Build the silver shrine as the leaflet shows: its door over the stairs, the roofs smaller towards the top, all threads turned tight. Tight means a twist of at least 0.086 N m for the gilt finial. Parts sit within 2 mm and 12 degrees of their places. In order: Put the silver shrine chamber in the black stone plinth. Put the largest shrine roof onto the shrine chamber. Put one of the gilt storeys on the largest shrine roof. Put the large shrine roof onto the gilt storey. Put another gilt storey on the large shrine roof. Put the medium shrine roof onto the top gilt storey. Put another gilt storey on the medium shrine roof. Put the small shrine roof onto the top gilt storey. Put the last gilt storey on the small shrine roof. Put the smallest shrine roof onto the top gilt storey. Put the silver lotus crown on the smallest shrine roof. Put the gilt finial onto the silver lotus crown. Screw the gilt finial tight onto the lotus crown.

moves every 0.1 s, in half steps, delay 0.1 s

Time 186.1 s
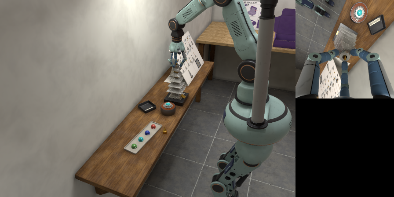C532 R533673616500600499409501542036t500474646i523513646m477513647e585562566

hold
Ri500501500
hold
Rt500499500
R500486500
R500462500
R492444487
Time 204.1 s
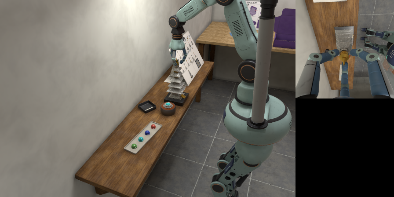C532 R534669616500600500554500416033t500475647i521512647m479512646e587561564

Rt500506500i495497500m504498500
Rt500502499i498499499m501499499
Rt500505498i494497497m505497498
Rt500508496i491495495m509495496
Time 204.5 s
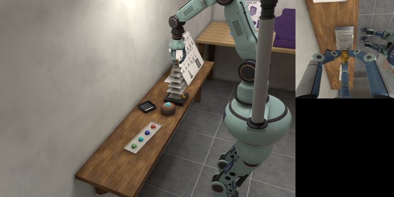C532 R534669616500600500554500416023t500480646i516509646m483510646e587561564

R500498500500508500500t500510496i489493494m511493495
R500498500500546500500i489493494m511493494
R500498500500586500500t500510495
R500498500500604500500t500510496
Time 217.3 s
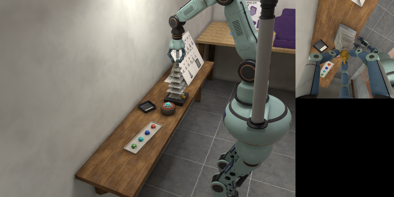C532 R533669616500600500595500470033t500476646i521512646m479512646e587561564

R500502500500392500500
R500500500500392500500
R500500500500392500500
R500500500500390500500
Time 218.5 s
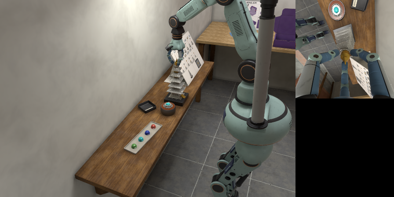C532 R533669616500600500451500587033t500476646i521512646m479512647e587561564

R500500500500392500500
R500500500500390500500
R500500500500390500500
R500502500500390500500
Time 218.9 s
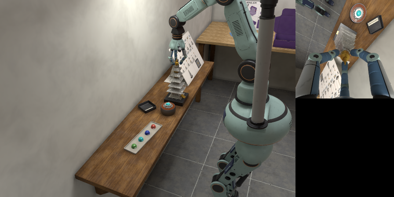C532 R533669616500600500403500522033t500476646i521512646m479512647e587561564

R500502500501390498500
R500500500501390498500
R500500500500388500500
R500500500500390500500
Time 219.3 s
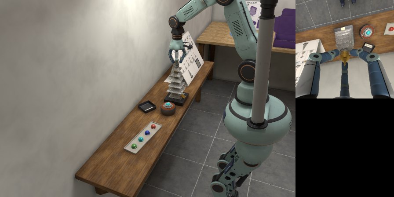C532 R533669616500600500418500443033t500476646i521512646m479512647e587561564

R500500500500390500500
R498500499500392500500
R500500500500392500500
R500500500500392500500
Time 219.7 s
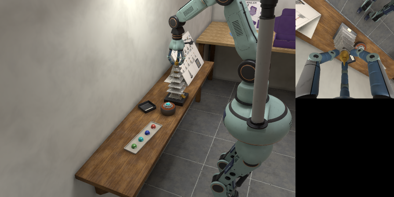C532 R533669616500600500487500401033t500476646i521512646m479512647e587561564

R500500500500392500500
R500500500500416500500
R500500500500460500500
hold
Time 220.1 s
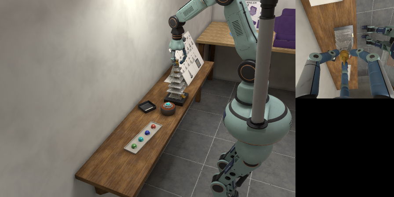C532 R533669616500600500554500416033t500476646i521512646m479512647e587561564

hold
R500500500500500500500t500504500i496498500m505498500
hold
Rt500504500i496497500m505497500
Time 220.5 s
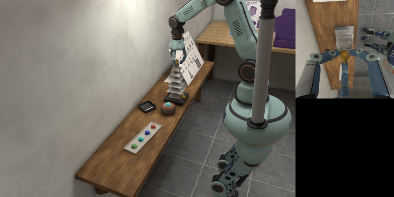C532 R533669616500600500554500416026t500479646i518511647m482511647e587561564

Rt500499500i499499499m501499499
Rt500503499i496497498m505497498
Rt500507497i492495496m509495495
R500500500500508500500t500505498i495497498m506496497
R500500500500546500500
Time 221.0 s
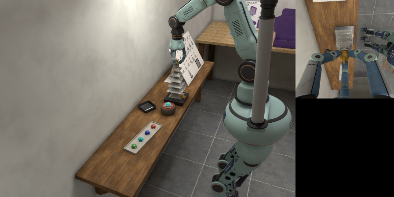C532 R533670616500600500552500415021t500480646i516509645m485509646e587561564

R500498500502586501500t500505498i495497498m506495497
R502498501502606501500t500506498i493496497m508495496
R502500501500608500500t500507497i492496496m509494495
R502500501498608499500t500508497i491495496m511493495
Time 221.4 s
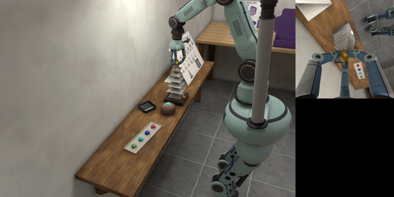C532 R533670616500600500492500400021t500481646i515509645m485510646e587561564

R502498501500610500500t500509496i490494494m512492493
R502498501500610500500i490494495
R503498500500610500500t500508497
R503498500500610500500
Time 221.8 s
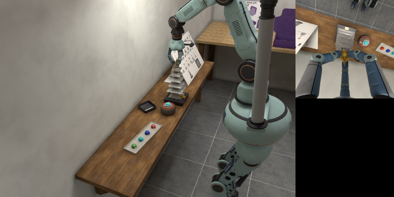C532 R533670616500600500415500447020t500482645i515509645m485510646e587561564

R503498500500610500500
R503498500499608502500
R501498498499608502500
R501498498500610500500
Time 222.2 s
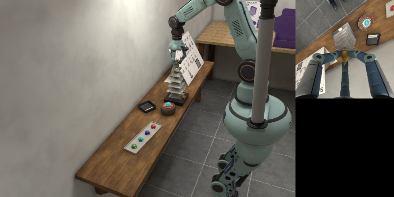C532 R533670616500600500402500517020t500482646i515509645m485510646e587561564

R501498498498610499500
R501498498499610502500
R501498498500608500500
R501498498500608500500
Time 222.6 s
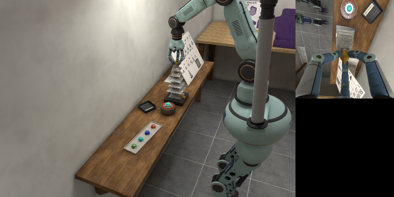C532 R533670616500600500447500585020t500482646i515509645m485510646e587561564

R501498498500610500500
R501498498500608500500
R501498498500610500500i489493494m511491494
R501498498499608502500
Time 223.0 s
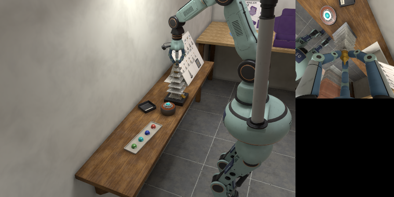C532 R533670616501600500537500593020t500482646i515509645m486510645e586561564

R501498498499610502500
R500498497500610500500
R498498499501610498500
R498498499500608500500
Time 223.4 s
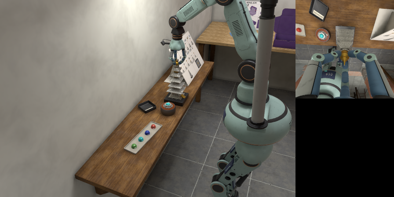C532 R533670616500600500594500535020t500482646i515509645m486510646e586561564

R500498500502610501500
R500498500500608500500
R500498500500602500500
R500498500500566500500
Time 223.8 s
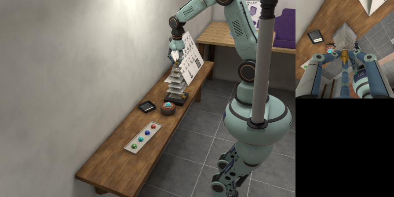C532 R533670616500600500590500456020t500481646i515509645m485510646e587561564

hold
Rt500508496i489495494m510491494
hold
hold
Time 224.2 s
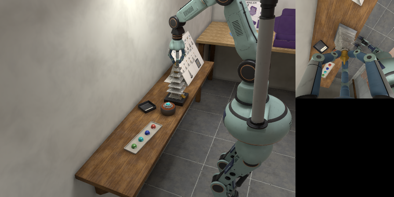C532 R533670616500600500586500448020t500481646i515509645m485509646e587561564

hold
R500496500
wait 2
R498496499t500507497i492495496m508494496
Rt500502499i497498499m503498499
Rt500499500i501500500m499500500
R500496500t500497500i502502500m497501500
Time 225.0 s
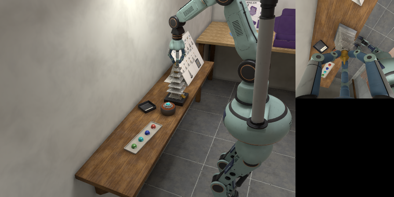C532 R533669616500600500586500448023t500480646i516510646m484510646e587561564

Rt500496500i503502500m497501500
hold
Rm497502500
Ri502501500
R500500500500494500500t500499500i502501500m497501500
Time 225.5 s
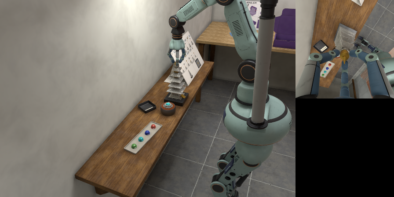C532 R533669616500600500586500448030t500476646i519512646m481511646e587561564

R500500500500454500500i502501500m498501500
R500500500500412500500
R500500500500394500500
R500500500500392500500
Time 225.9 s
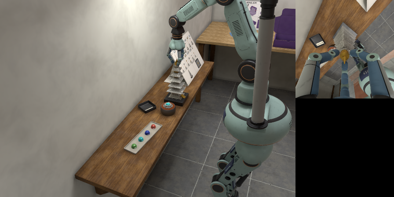C532 R533669616500600500600500491033t500475646i521513646m479512646e587561564

R500502500500392500500
R500502500500392500500
R500500500500390500500i501500501
R500500500500390500500
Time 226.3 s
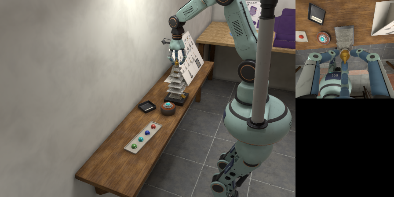C532 R533669616500600500567500574034t500475646i521513646m478512646e587561564

R500500500500392500500
R500500500500390500500
R500500500500392500500
R500500500500392500500
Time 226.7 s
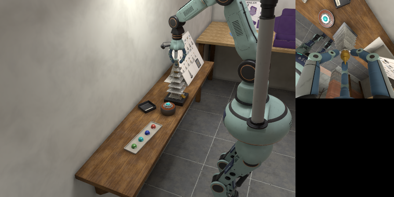C532 R533669616500600500491500600034t500475646i522513647m478512646e587561564

R500500500500390500500
R500500500500390500500
R500500500500390500500
R500500500500392500500
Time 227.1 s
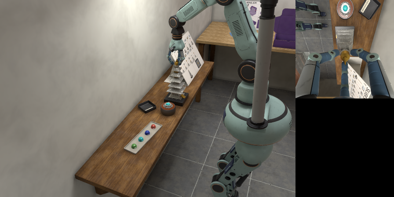C532 R533669616500600500427500568034t500475646i522513647m478512646e587561564

R500500500500390500500
R500500500500390500500
R500500500500390500500
R500500500501390498500
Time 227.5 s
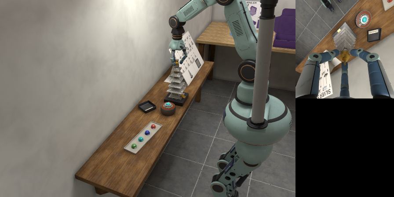C532 R533669616500600500402500480034t500475646i522513647m478512646e587561564

R500500500501392498500
R500500500500392500500
R500500500500388500500
R500500500500388500500
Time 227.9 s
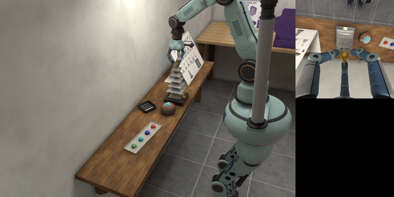C532 R533669616500600500448500415034t500475646i522513647m478512646e587561564

R500500500500390500500
R500500500500390500500
R500500500500390500500
R500502500500398500500
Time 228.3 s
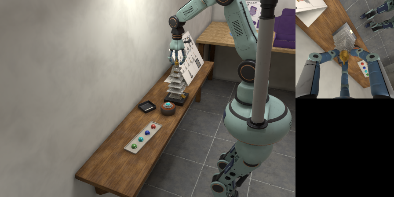C532 R533669616500600500528500404034t500475646i522513647m478512646e587561564

R500502500500436500500
R500500500500478500500
hold
hold
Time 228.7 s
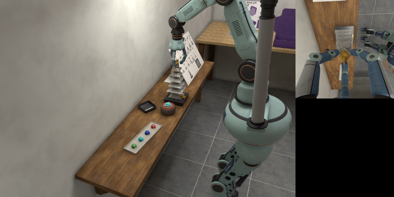C532 R533670616500600500555499416034t500475646i522513647m478512646e587561564

hold
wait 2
R500502500
hold
hold
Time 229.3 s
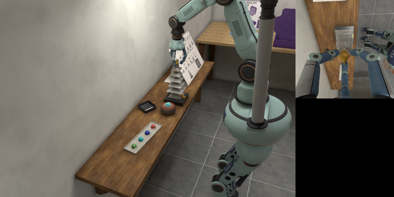C532 R533670616500600500554500416034t500475646i522513647m478512646e586561564

hold
Rt500504501i495497500m504498501
hold
Rt500504500i495497499m504498500
Rm503498499
Rt500506498i493496497m508496497
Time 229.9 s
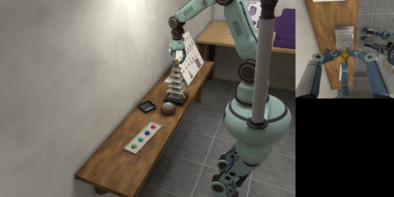C532 R533670616500600500554500416025t500479647i517510646m482510647e586561564

Rt500509496i489493494m511493494
R500500500500524500500t500506498i493495497m507496497
R500500500502570501500t500506498i493495497
R500498500502600501500t500507497i492495496m507496496
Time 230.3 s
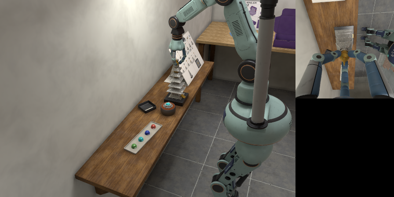C532 R533670616500600500541500409020t500481646i515509646m485509646e587561564

R500498500500608500500i491495496m508494496
R500500500498608499500t500508496i490495495
R500498500500608500500i490494495m509494495
R500498500500610500500
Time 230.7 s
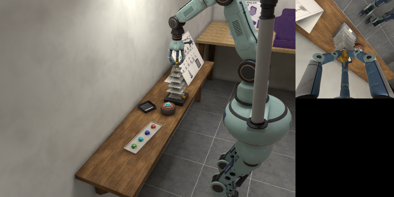C532 R533670616500600500462500408020t500482646i515509646m485509646e586561564

R500498500500608500500
R502498501500610500500
R502498501500610500500
R503498500500610500500
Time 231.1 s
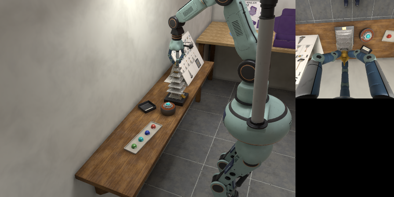C532 R533670616500600500406500466020t500482646i515509646m485510646e586561564

R501498498500610500500t500508497i489494495m509492495
R501498498500610500500
R503498500500608500500m509491495
R503498500500608500500m508491495
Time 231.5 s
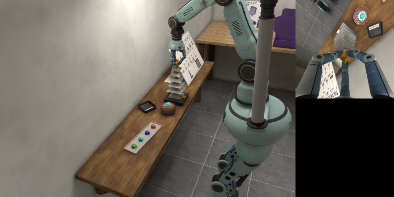C532 R533670616500600500412500547020t500482646i515509646m486510646e586561564

R501498498500610500500
R501498498500610500500t500506497i490496495m506491495
R501498498500610500500i491497496m505491496
R501498498500612500500t500505498
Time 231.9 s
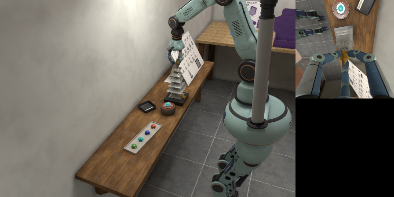C532 R533670616500600500474500597020t500482646i516508646m486510646e586561564

R501498498500612500500i490497496
R501498498500612500500
R500498497502610501500t500506497m504490496
R500498497502610501500
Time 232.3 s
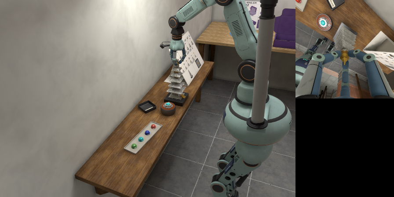C532 R533670616500600500563500578020t500481646i516508646m486511646e586561564

R500498497500612500500
R500498497500610500500i489499495
R501500498500612500500t500505498i488501495m505494497
R501498498500610500500t500505498i486502495m507493496
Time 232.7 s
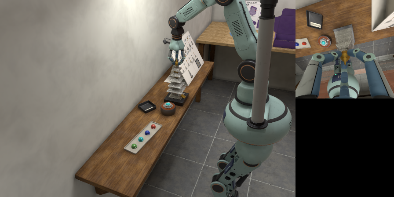C532 R533670616500600500599500515020t500482645i517505646m484509646e586561564

R501498498500608500500t500507498i484503494m509490495
R501500498500584500500t500507497i483504494
R501500498500542500500i485500494
Ri486500495m507492496
